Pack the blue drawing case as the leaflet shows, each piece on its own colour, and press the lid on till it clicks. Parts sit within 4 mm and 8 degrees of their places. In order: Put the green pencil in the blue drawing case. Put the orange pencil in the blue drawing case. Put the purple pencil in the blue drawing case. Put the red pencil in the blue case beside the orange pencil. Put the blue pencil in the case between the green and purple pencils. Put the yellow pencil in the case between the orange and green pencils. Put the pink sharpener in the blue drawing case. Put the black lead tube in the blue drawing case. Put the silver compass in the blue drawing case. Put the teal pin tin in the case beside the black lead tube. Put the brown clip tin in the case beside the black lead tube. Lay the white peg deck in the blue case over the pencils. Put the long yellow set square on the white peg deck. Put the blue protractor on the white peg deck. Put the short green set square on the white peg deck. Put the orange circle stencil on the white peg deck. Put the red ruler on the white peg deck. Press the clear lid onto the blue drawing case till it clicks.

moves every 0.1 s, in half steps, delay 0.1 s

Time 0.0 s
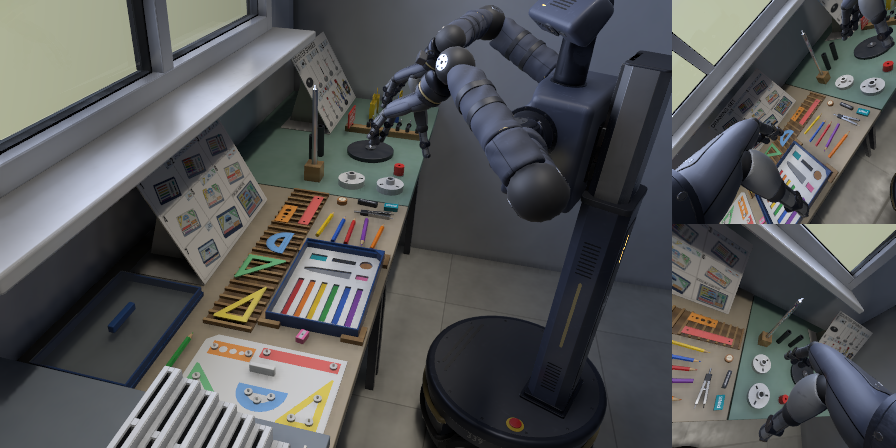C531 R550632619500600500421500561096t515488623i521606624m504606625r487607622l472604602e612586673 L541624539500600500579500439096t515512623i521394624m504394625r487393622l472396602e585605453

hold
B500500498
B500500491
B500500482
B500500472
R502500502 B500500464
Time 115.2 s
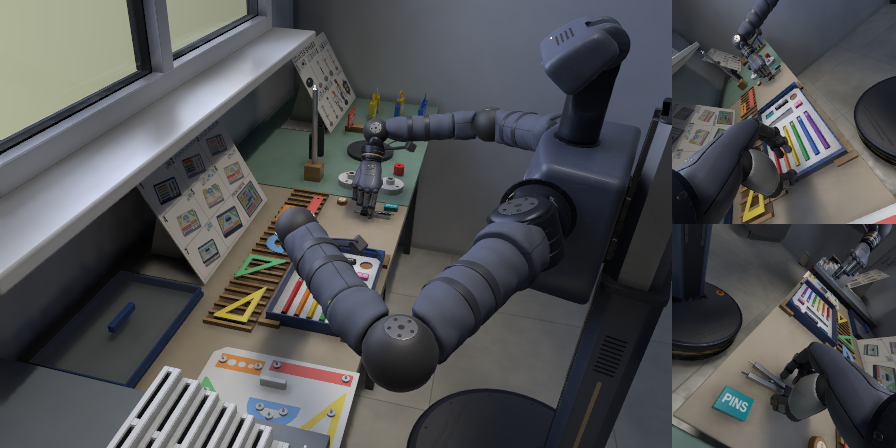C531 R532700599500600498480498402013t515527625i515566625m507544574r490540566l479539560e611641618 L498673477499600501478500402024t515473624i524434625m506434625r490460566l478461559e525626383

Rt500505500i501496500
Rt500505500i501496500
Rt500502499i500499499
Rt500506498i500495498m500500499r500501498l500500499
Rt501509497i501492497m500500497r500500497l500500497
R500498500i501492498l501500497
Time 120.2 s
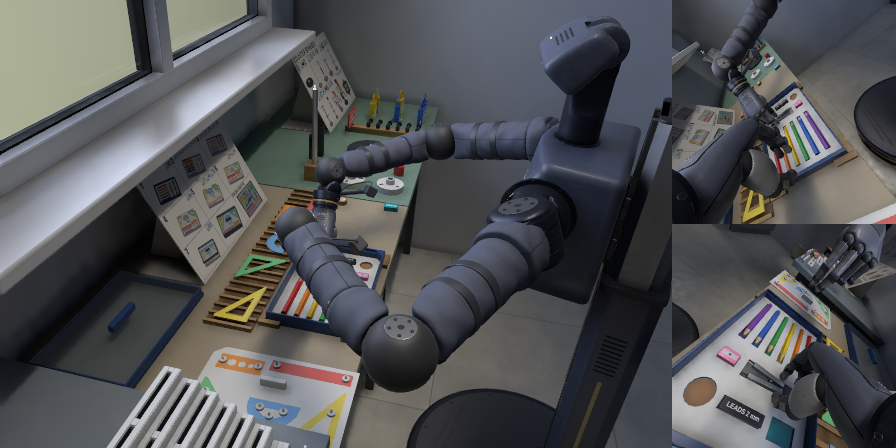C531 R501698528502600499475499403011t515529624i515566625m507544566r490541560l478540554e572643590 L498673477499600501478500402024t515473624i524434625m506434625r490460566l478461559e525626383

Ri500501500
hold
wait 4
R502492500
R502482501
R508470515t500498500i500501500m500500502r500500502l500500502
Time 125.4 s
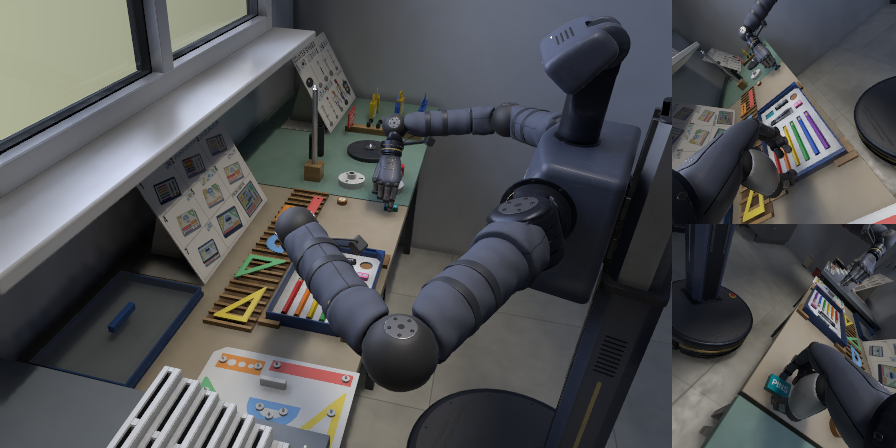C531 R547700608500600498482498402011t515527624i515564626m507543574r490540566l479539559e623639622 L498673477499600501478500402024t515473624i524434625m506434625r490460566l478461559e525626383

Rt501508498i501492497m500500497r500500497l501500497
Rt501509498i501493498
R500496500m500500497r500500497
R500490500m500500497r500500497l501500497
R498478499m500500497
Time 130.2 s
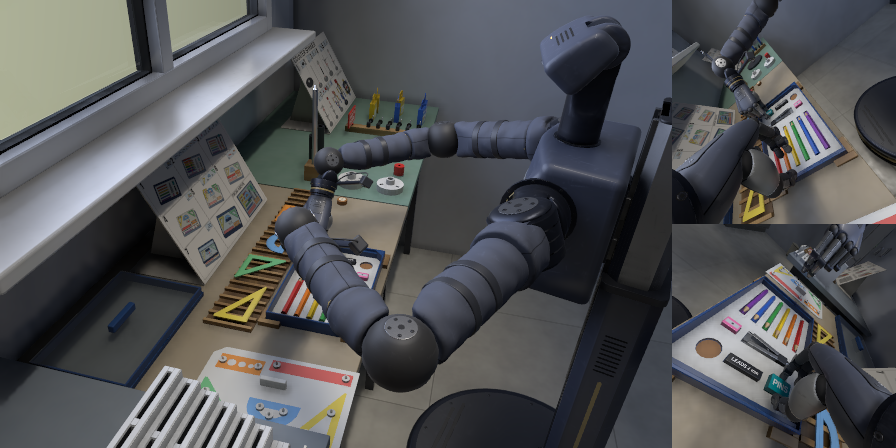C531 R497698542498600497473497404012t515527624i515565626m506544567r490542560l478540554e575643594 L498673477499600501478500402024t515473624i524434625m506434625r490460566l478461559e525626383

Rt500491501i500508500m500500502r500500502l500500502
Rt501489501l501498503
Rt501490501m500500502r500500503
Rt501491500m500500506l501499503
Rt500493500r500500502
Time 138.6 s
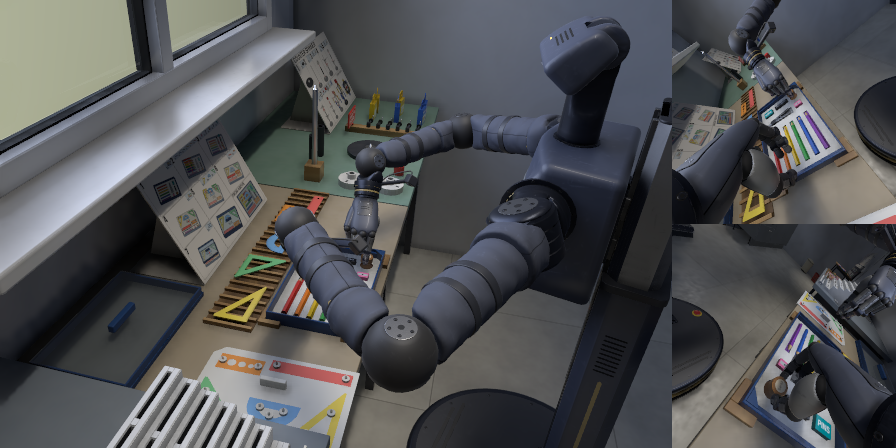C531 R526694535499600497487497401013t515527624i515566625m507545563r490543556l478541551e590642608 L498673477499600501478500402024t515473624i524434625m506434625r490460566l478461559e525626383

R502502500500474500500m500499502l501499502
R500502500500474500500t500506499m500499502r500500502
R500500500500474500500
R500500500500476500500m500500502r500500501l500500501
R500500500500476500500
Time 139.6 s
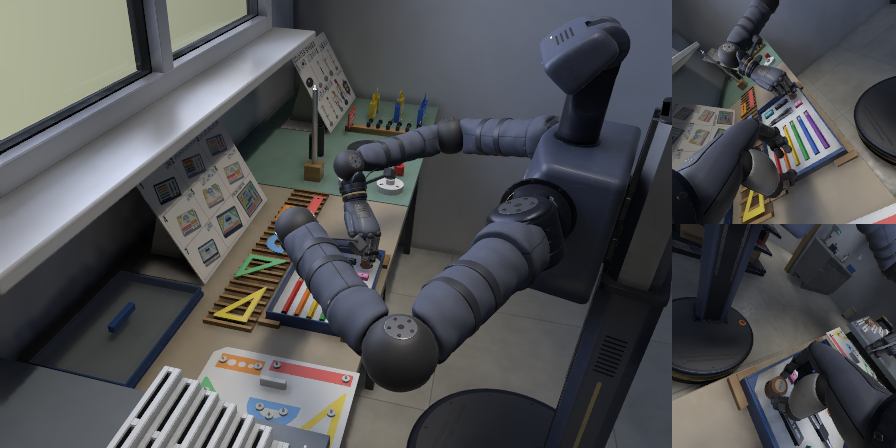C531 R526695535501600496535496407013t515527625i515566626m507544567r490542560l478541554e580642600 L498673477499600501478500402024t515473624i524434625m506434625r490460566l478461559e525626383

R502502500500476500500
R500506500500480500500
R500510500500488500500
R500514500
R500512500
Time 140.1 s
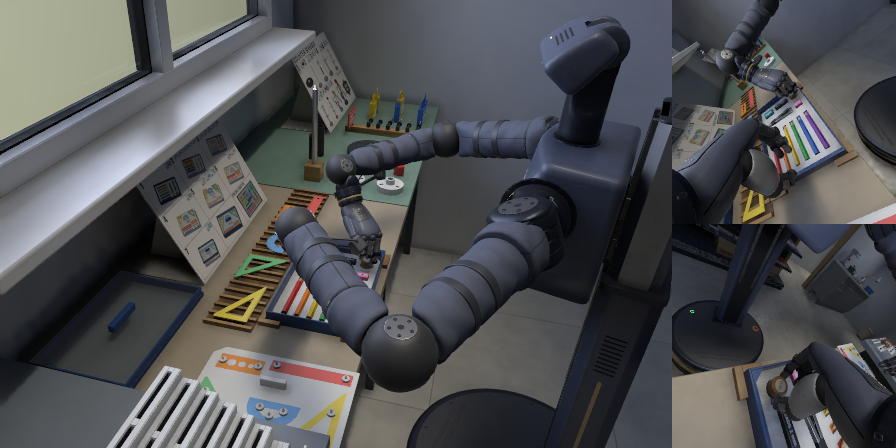C531 R526697535501600496551496414013t515527625i515566626m507544567r490542560l479541555e577643596 L498673477499600501478500402024t515473624i524434625m506434625r490460566l478461559e525626383

R502508500
hold
hold
hold
Rt500503499i500497499 L497502495500486500500
Rt500499500i500499500 L491504490502472500500
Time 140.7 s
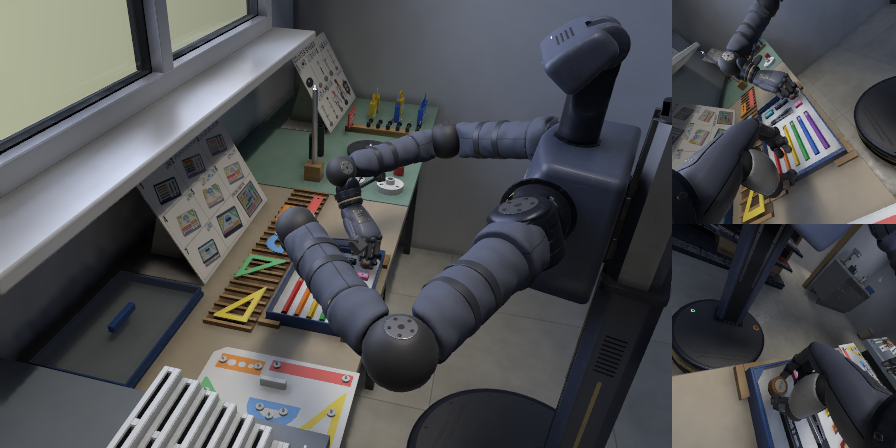C531 R526698535501600496551496414013t515527625i515566626m507544567r490542560l479541555e577644595 L498673477499600501478500402024t515473624i524434625m506434625r490460566l478461559e525626383

R500502500t500498500i500502500 L488508485502454500500
Rt500497500i500503500 L484510479502440500500
R500494500t500496500i500504500 L482510478504436501500
R500486502t500493500i500505500m500500502r500499501l500500501 L482510478504434501500
R503468512500502500500t500496500r500500502l500499502 L484510477502434501500
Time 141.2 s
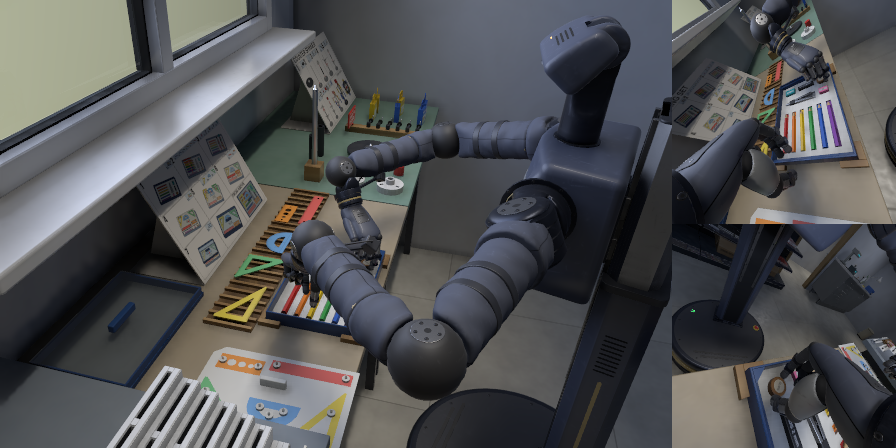C531 R526697535501600496551496414017t515525624i515570626m507544567r490542560l479541555e576644595 L495675472499600502523502403024t515473624i524434625m506434625r490460566l478461559e533622376

R507456527500506500500i500502499m499500505r500500502l500498503 L484510479502434501500
R514460556500516500500m499500505r500500502e534472545 L482512480502434501500
R521472581500522500500t500501500i500499500r500500502l500500502 L482510480502432501500
R522478593500526500500r500500502 L482510480502432501500
R522482595502526500500m500500501r500500502l500500502 L482510480501434504500
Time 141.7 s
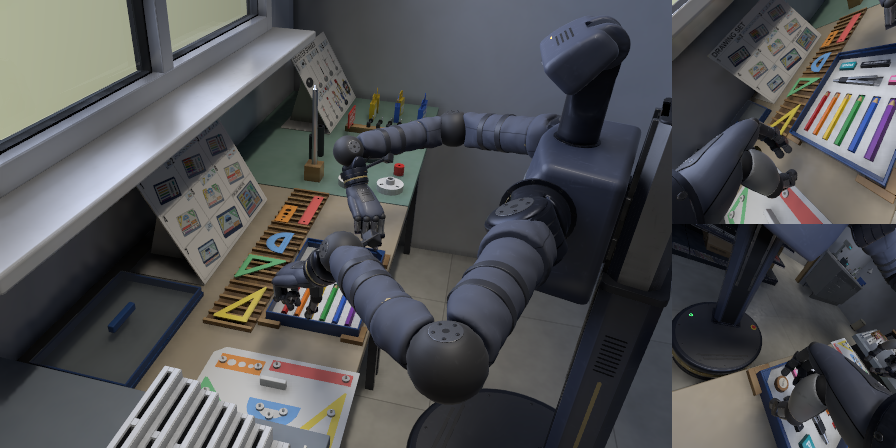C531 R529688547501600496541496409023t515521624i515573625m506544573r490541563l478539558e584638605 L490679466496600503576505435024t515473624i524434625m506434625r490460566l478461559e537620373

R522482593502526500500 L482512478501432504500
R521482592502526500500m500500501r500499501e564484539 L482512478500432502500
R522482593502524500500e560478534 L482512478499432502500e457528532
R524482595502524500500r500499501e559480530 L480512480499434502500e454526539
R522480595502526500500e556482525 L480510480499434502500
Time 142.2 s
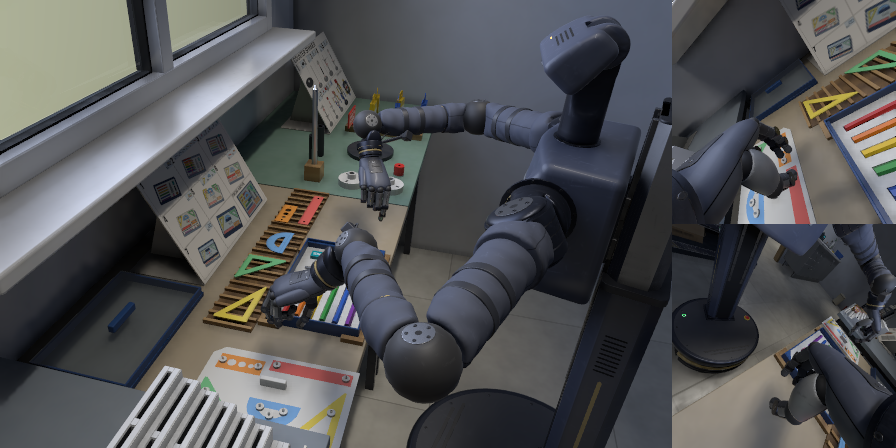C531 R535683573500600497518497402022t515521624i515573626m506543574r490541566l478539560e602635617 L485682460492600501600508494024t515473624i524434625m506434625r490460566l478461559e530625378

R522480593502526500500 L482512478497432503500
R521482590502524500500 L482512478497432503500
R520484586502524500500 L482512480498432500500
R517486574501520498500 L480512480498432500500
R515488558501516498500 L483514482496434501500e462508551
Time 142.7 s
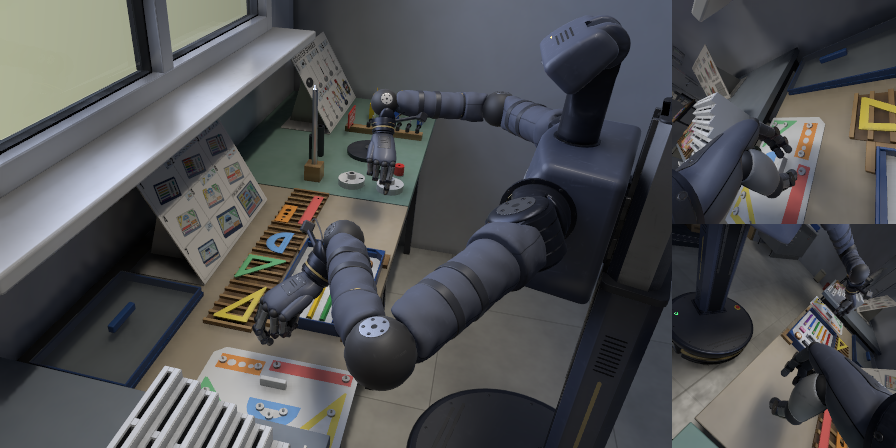C531 R541678598499600499493499400022t515521624i515572626m506543574r490540566l478539560e617631622 L479685454490599495583511554024t515473624i524434625m506434625r490460566l478461559e519633390

R509490541502512500500 L485514483496440499500e460470545
R507494527500508500500 L483508482496446501500e463450542
R506498515 L483506482496450501500e472454534
L486508485498454500500e477470533
R500500500502500500500 L491514490500464500500e484486527
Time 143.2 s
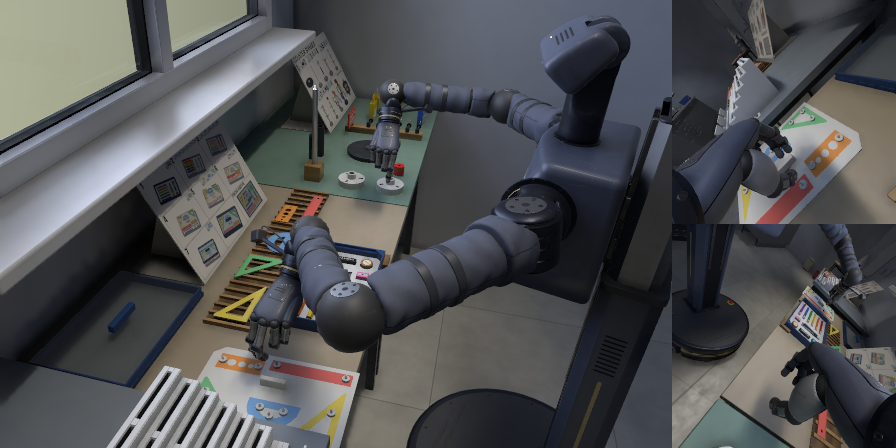C531 R544676609500600499483499401022t515521624i515572626m506543574r490540566l478539560e621630623 L475688448494599488542513590024t515473624i524434625m506434625r490460566l478461559e509627402

L495520495500480500500e490500519
L500516498500492500500
L501508498
hold
hold
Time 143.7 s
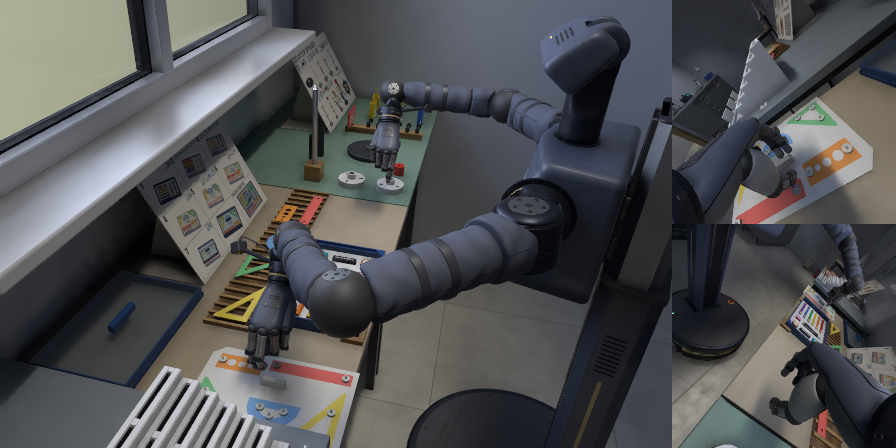C531 R544676609500600500483500401022t515521624i515572626m506543574r490540566l478539560e621629623 L474691447496599487525514596024t515473624i524434625m506434625r490460566l478461559e507626406

hold
L507496488
L518490475500498498500
L525490467
L526494466500498500500e517488471
L518504475
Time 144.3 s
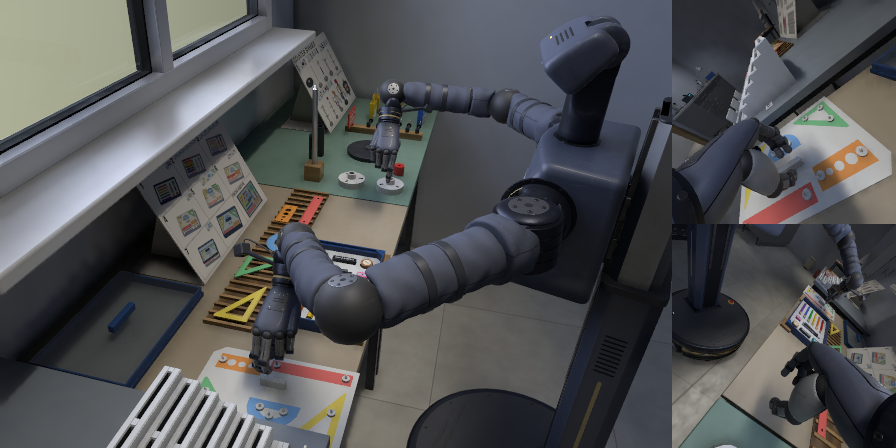C531 R544676609500600500483500401022t515521624i515572626m506543574r490540566l478539560e621630623 L477690442497599487524514596024t515473624i524434625m506434625r490460566l478461559e510625401

L507510488
L503510495
hold
R500500500 L500500500
hold
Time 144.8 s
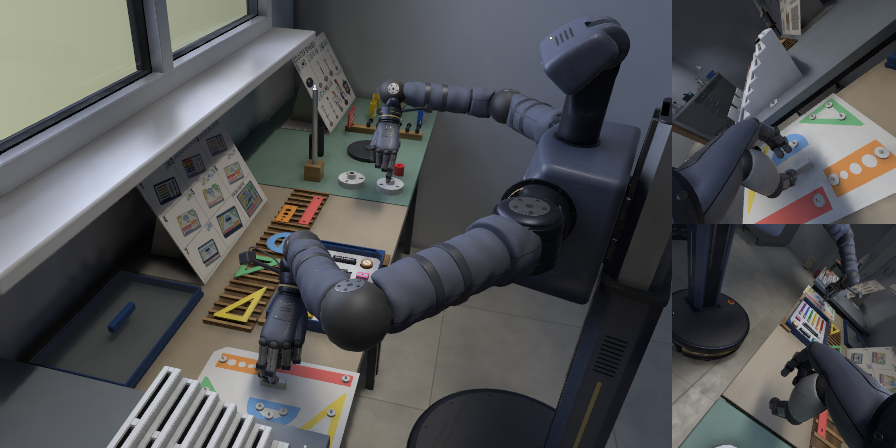C531 R544676609500600500483500401022t515521624i515572626m506543574r490540566l478539560e621630623 L479691439497599487524514596024t515473624i524434625m506434625r490460566l478461559e512624398

hold
L500506500
L500512500
L502518500498498499500
L502522500
L500524500500500500500
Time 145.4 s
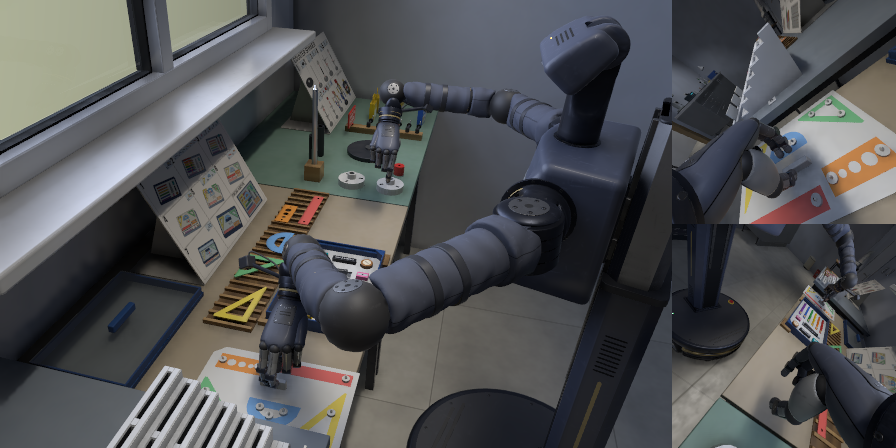C531 R544676609500600500483500401022t515521624i515572626m506543574r490540566l478539560e621630623 L480694438497599486523515596024t515473624i524434625m506434625r490460566l478461559e511625399

L500520500
L500516500
L500510502
L500506502
L500504500
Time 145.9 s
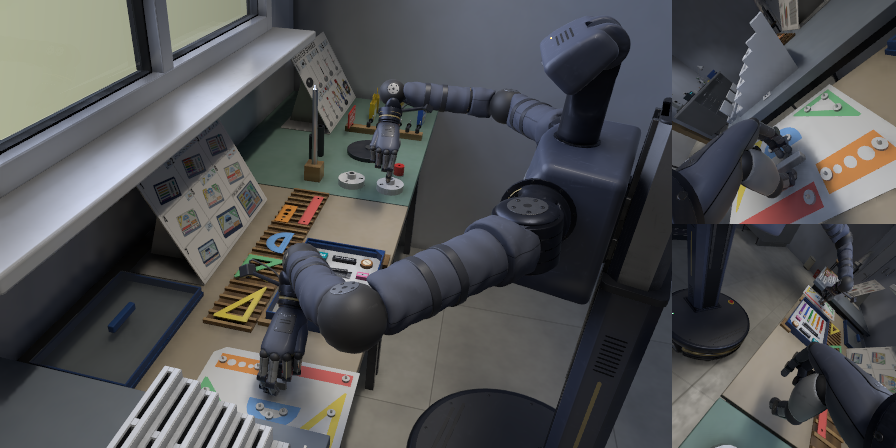C531 R544676609500600500483500401022t515521624i515572626m506543574r490540566l478539560e621630623 L479699439497599486523514596023t515472624i524434625m506434625r490460566l478461559e511627400

hold
Lt499502501
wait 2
Lt500497500i500504500m500504500
hold
Lt500496500i500504500m500504500
Li500504500m500504500
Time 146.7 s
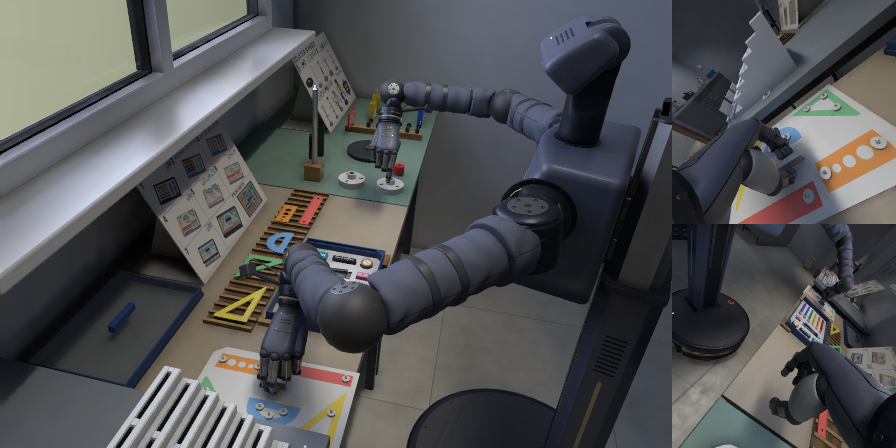C531 R544676609500600500483500401022t515521624i515572626m506543574r490540566l478539560e621630623 L479699439497599486523514596018t515470624i524437625m506437625r490460566l478461559e511627400

L501504496t500497500i500504500m500504500
Lt500497500i500504500m500504500
R498500499 Lt500497500i500504500m500504500
Lt500497500i500504500m500504500
Lt500502500i500505500m500505500
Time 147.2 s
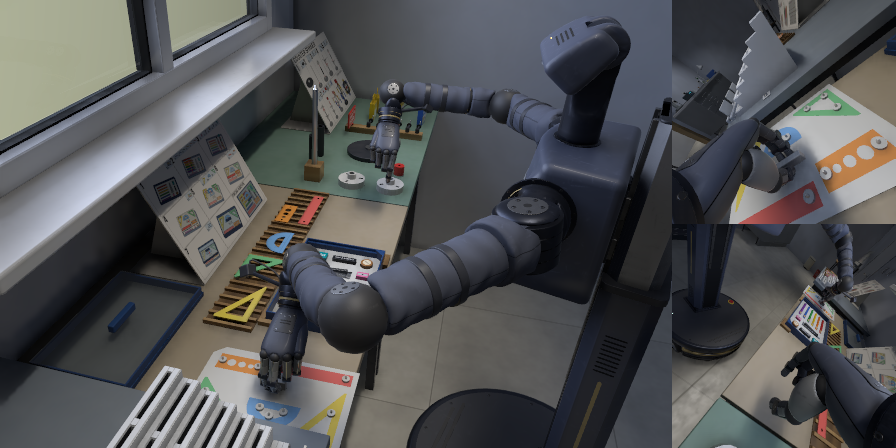C531 R544676609500600500484500401022t515521624i515572626m506543574r490540566l478539560e621630623 L479699439497599486523514596009t515466624i524443625m506442625r490460566l478461559e511627400

Lt500498499i500501499m500501499
Lt501491497i499503498m500503498r500500498l501500499
R502500500 L500502502t501484495i498505498m500505497r500500497l501500497
Lt502483495i498507498m500507497
Lr500500497
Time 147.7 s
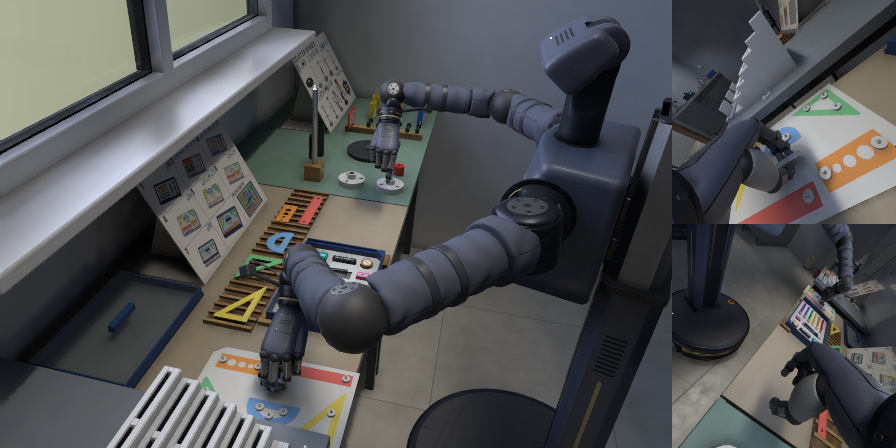C531 R544676609500600500483500401022t515521624i515572626m506543574r490540566l478539560e621630623 L479699439497599486523514596006t515464623i523444625m507444625r490460564l479461557e511627400

Li499508497m499508496r500500497l501500498
Ll501499498
Lr500500497l500500498
Ll500500498
Lr499500498l501502500
Lt501485495
hold
Lr500499499
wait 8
L501502498
hold
hold
L500502500
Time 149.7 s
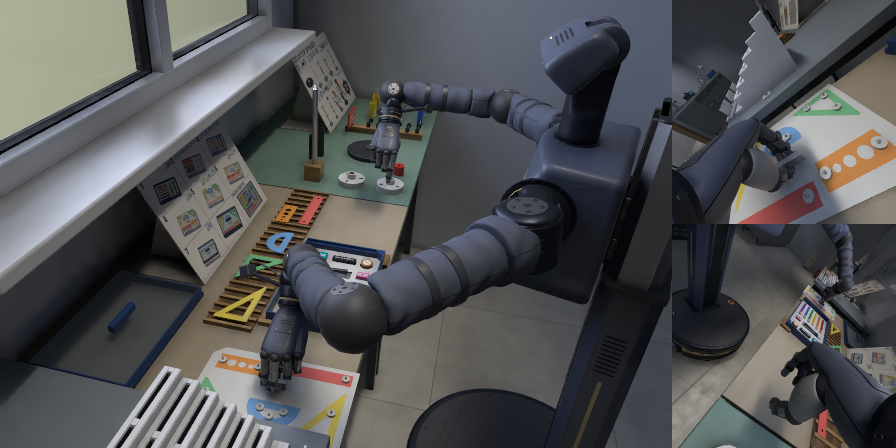C531 R544676609500600500483500401022t515521624i515572626m506543574r490540566l478539560e621630623 L480699439497599486523514596005t515464624i524444625m506444625r490460559l480462554e511627400

R498498500
hold
L501496498
L501486498
R502500500 L499472502
L502462508500504500500
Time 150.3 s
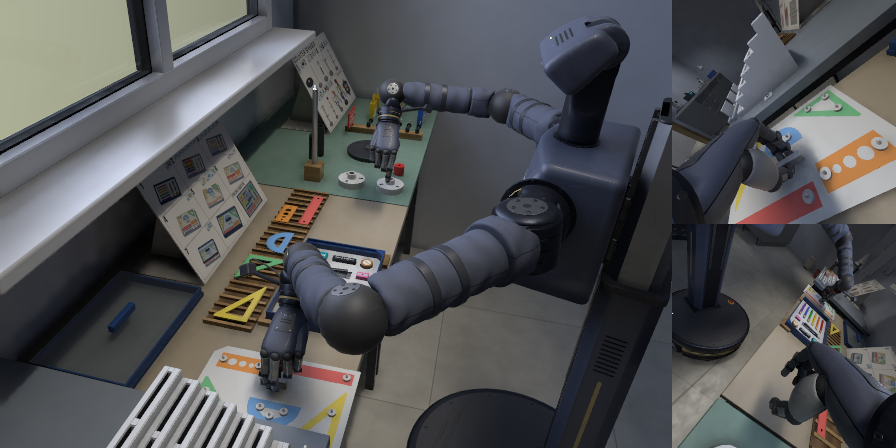C531 R543676609500600500484500401022t515521624i515572626m506543574r490540566l478539560e621630623 L480697438497599486523514596005t515464624i524444625m506444625r490460559l480462554e511627399

L509458520500512500500
L515462535500520500500e492482510
L518470545500528500500e488480518
L519480551500532500500e486486524
L522488554500532500500e484492527
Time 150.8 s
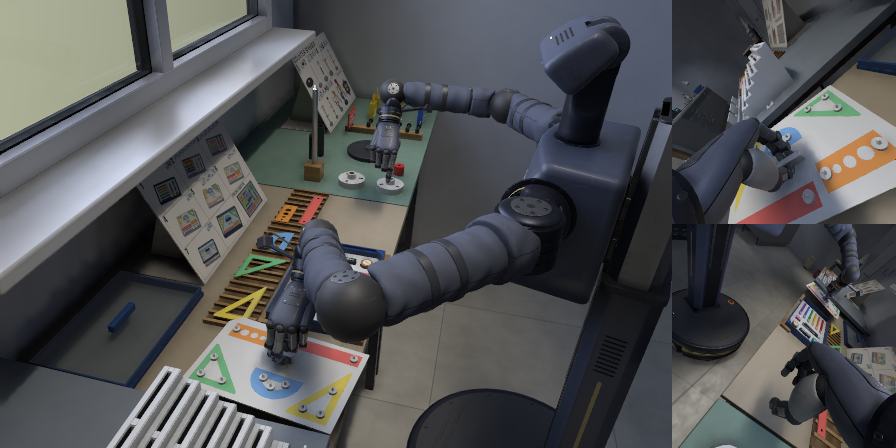C531 R544676609500600500483500401022t515521624i515572626m506543574r490540566l478539560e621630623 L483688447495599487540514591005t515464624i524444625m506444625r490460559l480462554e510623401

L524492554500532500500
L522492554500534500500
L522492554500534500500e480482536
L522492554500534500500e483474539
L524492554500532500500
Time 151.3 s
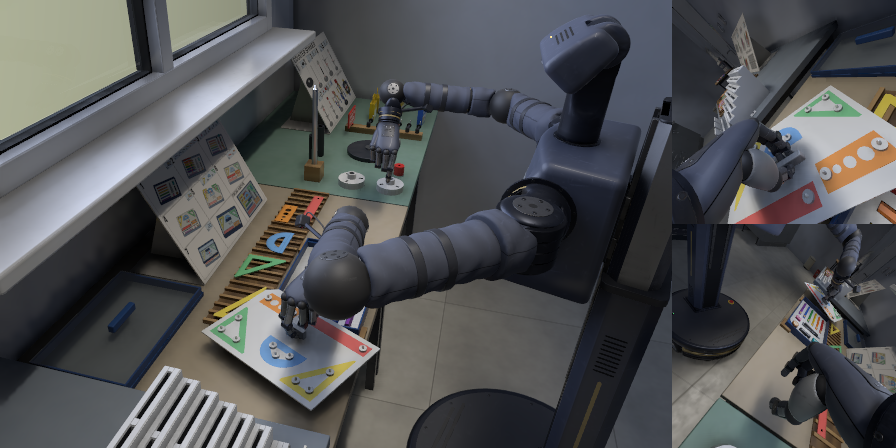C531 R544676609500600500483500401022t515521624i515572626m506543574r490540566l478539560e621629623 L489685462491599489566514574005t515464624i524444625m506444625r490460559l480462554e505620409

L524494554500532500500
L522494552500534500500
L522494552500534500500
L524492554500534500500
L524492554500532500500e490488540
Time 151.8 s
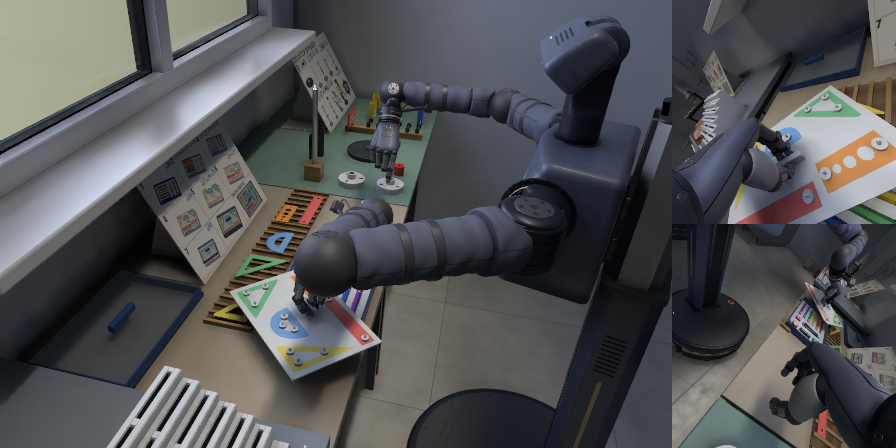C531 R544676609500600500484500401022t515521624i515572626m506543574r490540566l478539560e621630623 L495684477488599492586514549005t515464624i524444625m506444625r490460559l480462554e502618419

L522492554500532500500
L522494552500534500500
L522494552500534500500
L524494552500534500500
L522492554502534500500e495486530
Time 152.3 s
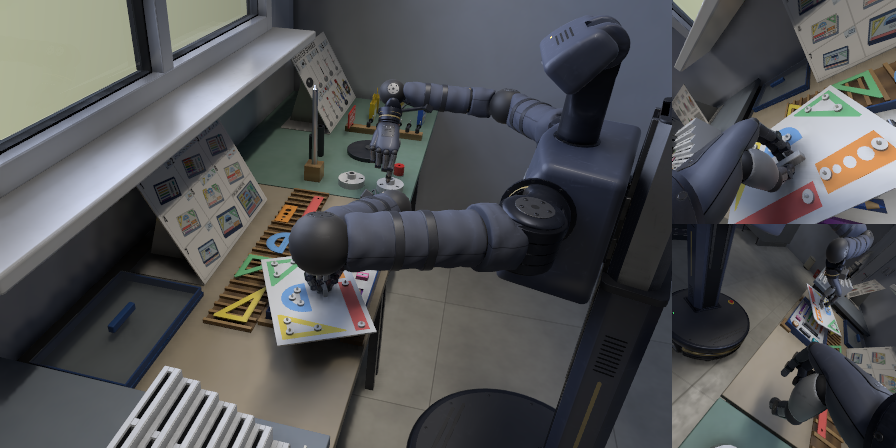C531 R544676609500600500483500401022t515521624i515572626m506543574r490540566l478539560e621630623 L502682493486599496598515516005t515464624i524444625m506444625r490460559l480462554e499616431

L522494554502532500500
L522496552500532502500
L522500552500534500500
L521502550500532500500
L517510541502526500500e500500523
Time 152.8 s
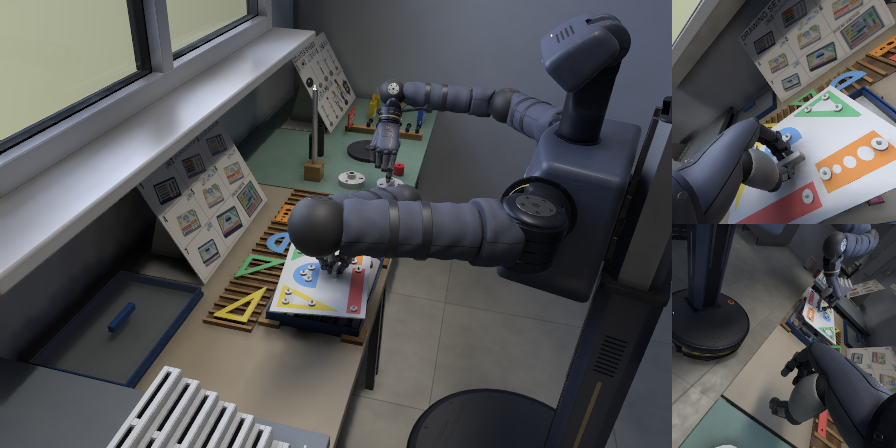C531 R544676609500600500483500401022t515521624i515572626m506543574r490540566l478539560e621629623 L507682507485599500598514488005t515464624i524444625m506444625r490460559l480462554e498614438

L514520530502520500500e501504520
L508522516
L503518505500504500500
L500508500
hold
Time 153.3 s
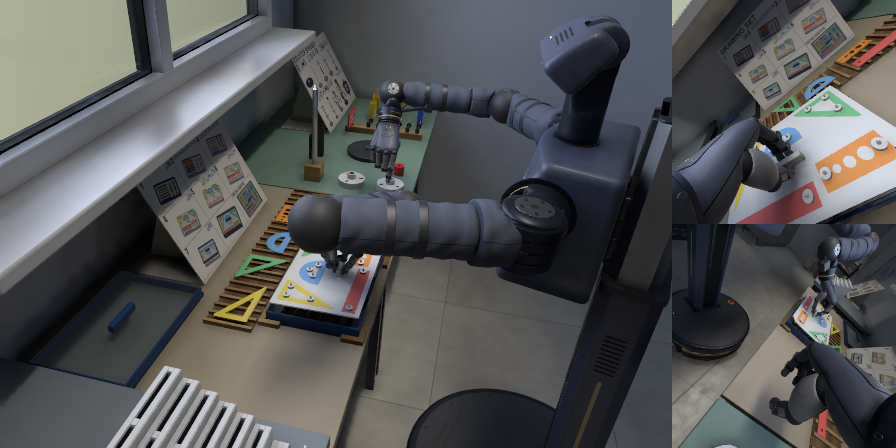C531 R544676609500600500484500401022t515521624i515572626m506543574r490540566l478539560e621630623 L510687513486599502596514475005t515464624i524444625m506444625r490460559l480462554e498616442

L500500500
hold
hold
hold
L502506500504498499500
L502512501508498498500
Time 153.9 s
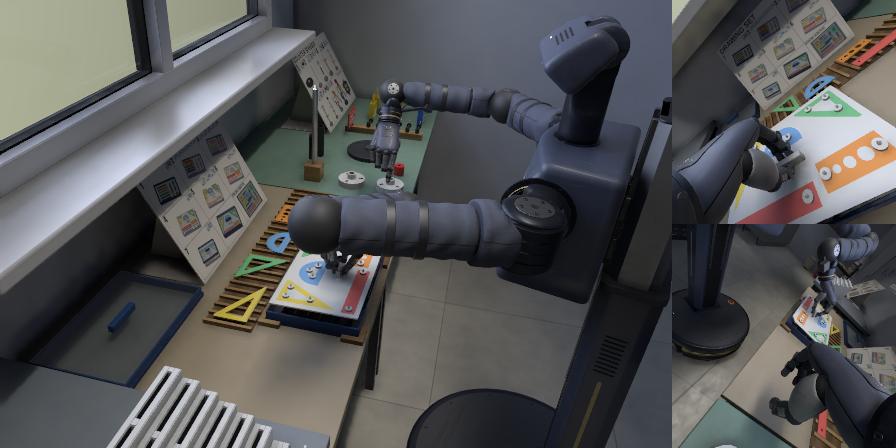C531 R544676609500600500483500401022t515521624i515572626m506543574r490540566l478539560e621630623 L510687513486599502596514475005t515464624i524444625m506444625r490460559l480462554e498616442

L502512500
L502508500
L500508500
L500508500
L498504499
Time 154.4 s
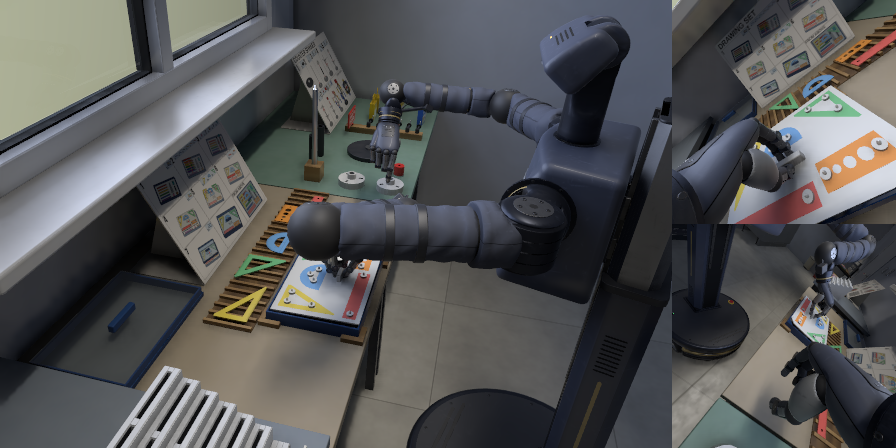C531 R544676609500600500483500401022t515521624i515572626m506543574r490540566l478539560e621630623 L510690513487599506596514477005t515464624i524444625m506444625r490460559l480462554e498619442

L495500497
L493500496
L493500498
L496502499
L500502498
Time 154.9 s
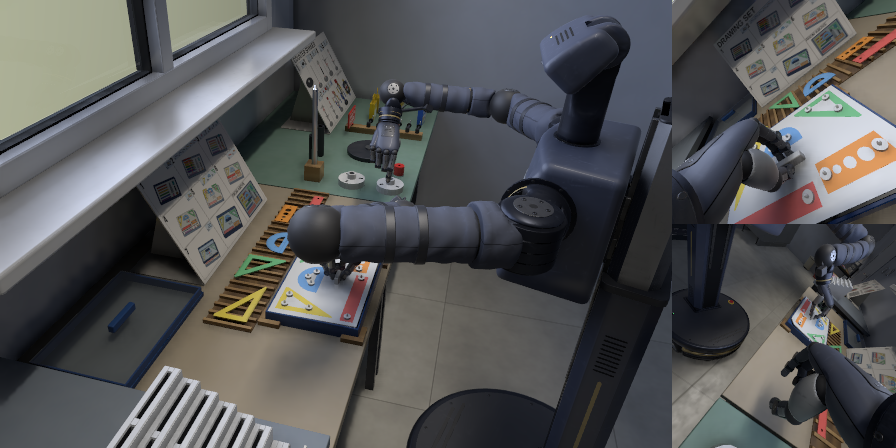C531 R544676609500600500483500401022t515521624i515572626m506543574r490540566l478539560e621630623 L509691513487599506596514477005t515464624i524444625m506444625r490460559l480462554e498620440

L500504500500500502500
L500504500
L502504500499500502500
L502504500499498504500
L502506501
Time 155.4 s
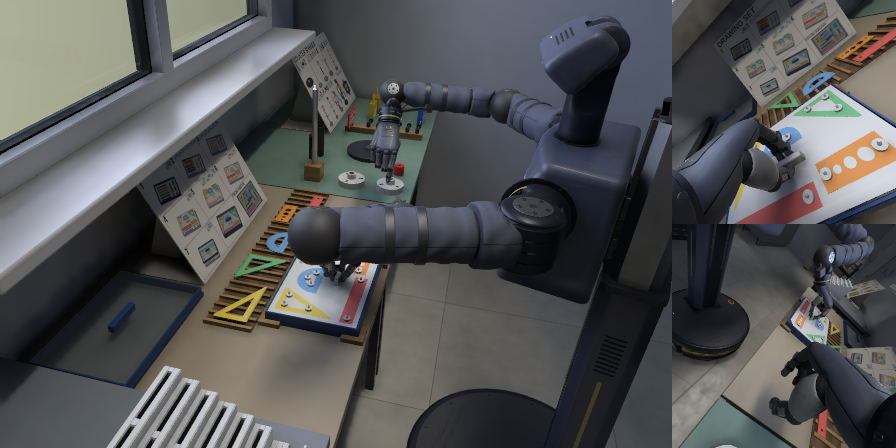C531 R544676609500600500483500401022t515521624i515572626m506543574r490540566l478539560e621630623 L509692513486599505596515477005t515464624i524444625m506444625r490460559l480462554e498621441

L502504501499500502500
L504504501
hold
hold
hold
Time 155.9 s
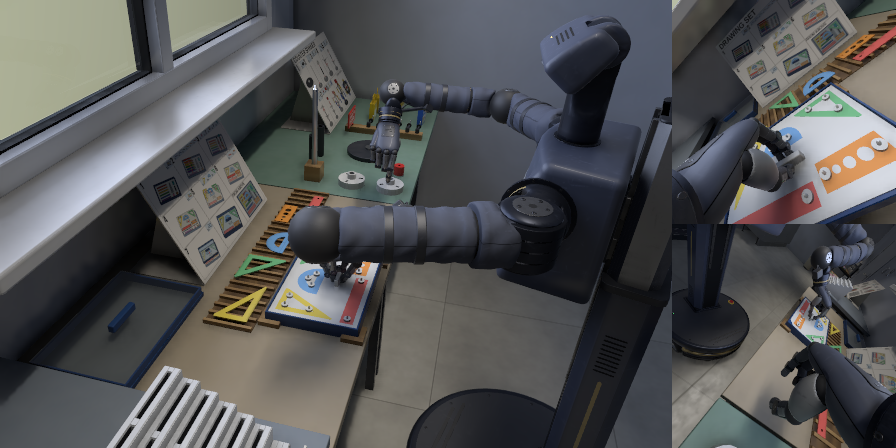C531 R544676609500600500483500401022t515521624i515572626m506543574r490540566l478539560e621630623 L509693513484599505596517477005t515463624i524444625m506443625r490460559l479462554e498622443

hold
L502506500t501493498i499504499m500504498l499500500
Lt499500500i500501500m500501500l500500501
Lt500502500i500499500m500499500l501500500
Lt500503500i500498500m500498500l501500500
Lt500505500i500496499m500496499
Lt500508501i500492500m500493500r500500502l500500501
L500504500t500510501i500494500r500500504l500500502
Lt501511502l500499504e499494502
Lt501512502r500501503
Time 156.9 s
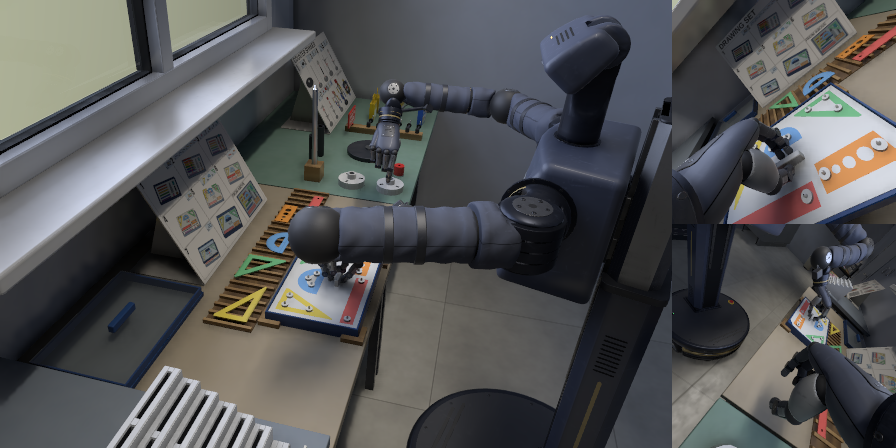C531 R544676609500600500483500401022t515521624i515572626m506543574r490540566l478539560e621630623 L509693513483598505596517477016t515466623i524436626m507436625r490460560l479462555e498622443

Lt501511502r500501503l500499503
Lt500512502r500500502
R498500500 Lt500512502r500500502
L501502498
L503498497t500511502r500500501
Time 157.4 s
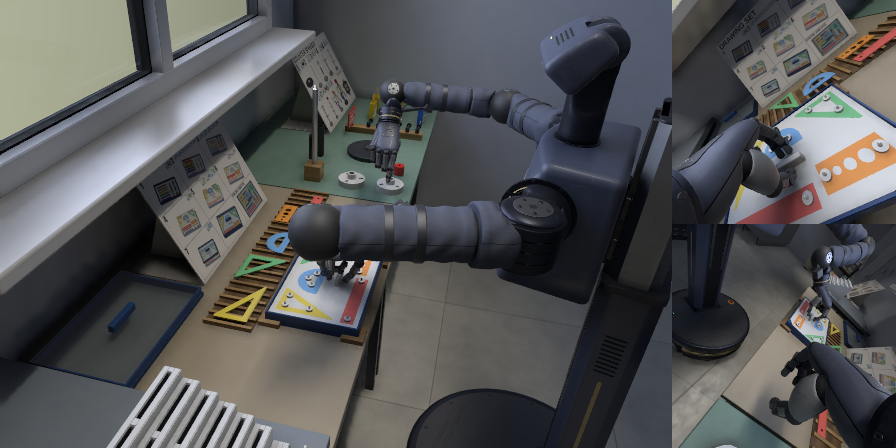C531 R544676609500600500483500401022t515521624i515572626m506543574r490540566l478539560e621630623 L509693513483598505596517477021t515471623i524435626m507434626r490460565l479461559e498621443

L502486500500500498500
L500472502499500494500
L500466500498500490500t500496500
L500468498497500488500t500492499
R502500500 L498474500497502488500t500491499
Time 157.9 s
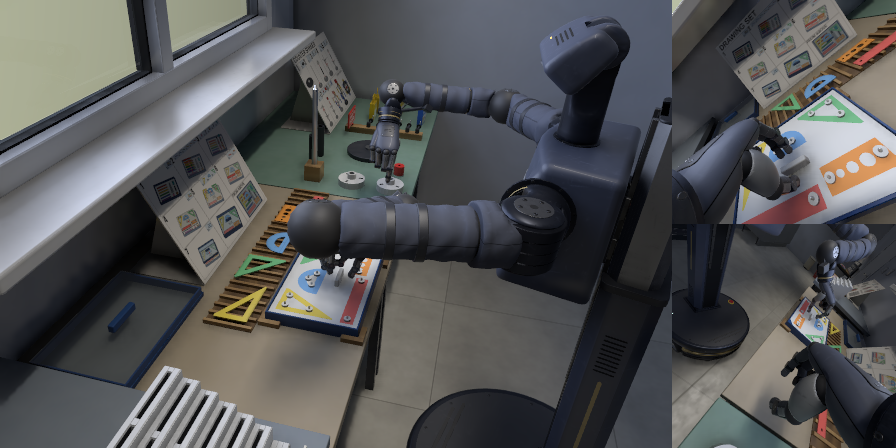C531 R544676609500600500483500401022t515521624i515572626m506543574r490540566l478539560e621630623 L509688513488599504597513477031t515481625i524435626m507434626r490460565l479461559e498617441

L498484500498502490500e501478489
L498492500499500494500e501484496
Le500494498
hold
L500498500
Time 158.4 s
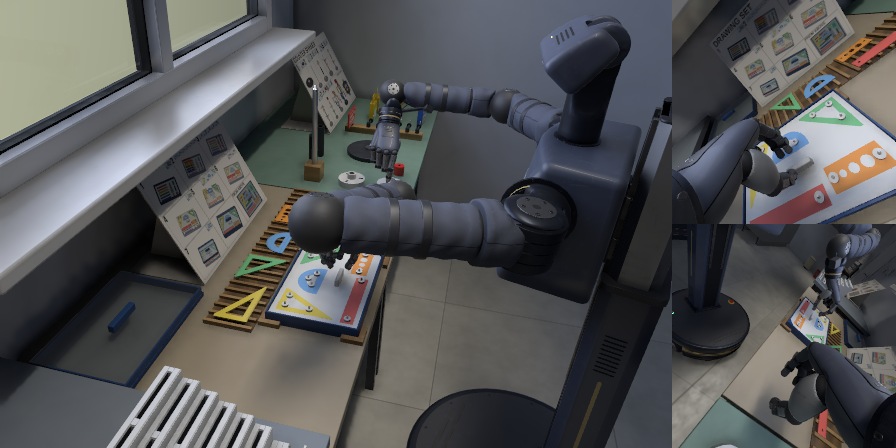C531 R544676609500600500483500401022t515521624i515572626m506543574r490540566l478539560e621629623 L509684513495600502597505476023t515472624i524435626m507434626r490460565l479461559e498613439

hold
Lt500501500i500498500m500501499
Lt499509502i498488502m499508494
Lt499524502i496474502m498521476
Lt500534500i493466499m499522459
Lt501531497i494472496m500512462
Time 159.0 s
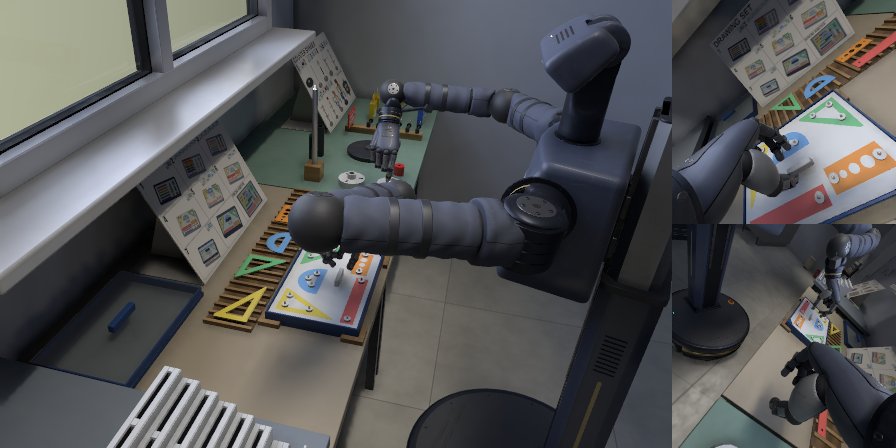C531 R544676609500600500483500401022t515521624i515572626m506543574r490540566l478539560e621629623 L509684513495600502597506476033t515481626i522422628m506445617r490460565l479461559e498613439

Li498484496m501502477
Lt500509498i497495498m501499489
Li498497499m501499494
hold
L495502497t500491501i499509501
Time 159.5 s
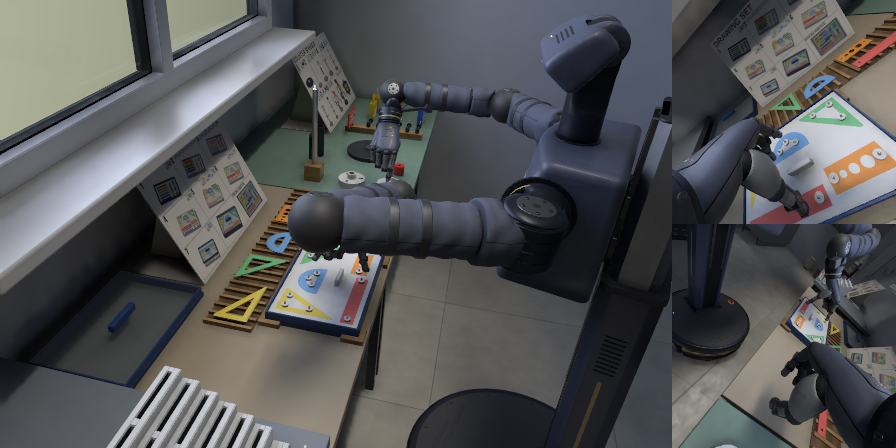C531 R544676609500600500483500401022t515521624i515572626m506543574r490540566l478539560e621629623 L509684513495600502597506476071t515512623i516396624m506457576r490460565l479461559e498613439

L485502491t500487501i500511501
L469504483t500485501i500513501
L452504475t500487500i500512500
L441506470t500487500i500512500
L435508465t500486500i500511500
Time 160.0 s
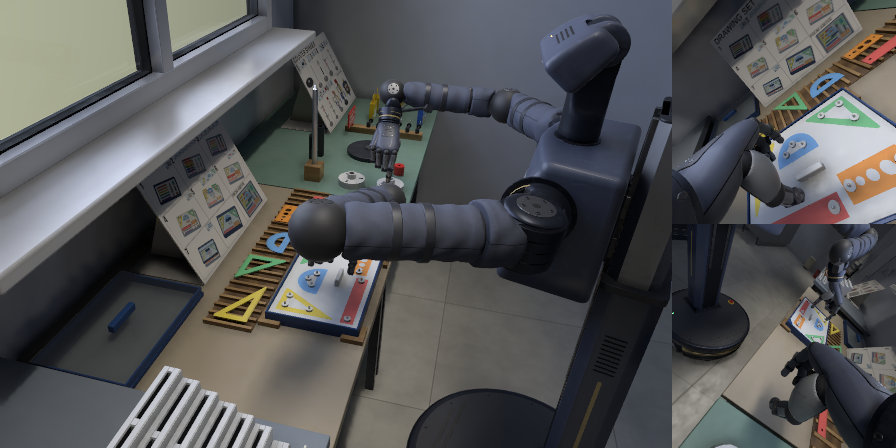C531 R544676609500600500483500401022t515521624i515572626m506543574r490540566l478539560e621629623 L503685510495600502597505476048t515496624i515410626m507456574r490460565l479461559e499614432

L433508464498502500500t500487500i500512500
L433508464t500490500i500512500e515498447
Re500498500 L433506466t500491500i500512500e516496450
L433506466t500492500i500506500e514500459
L433508464500500500500t500492500i500506500e514502465
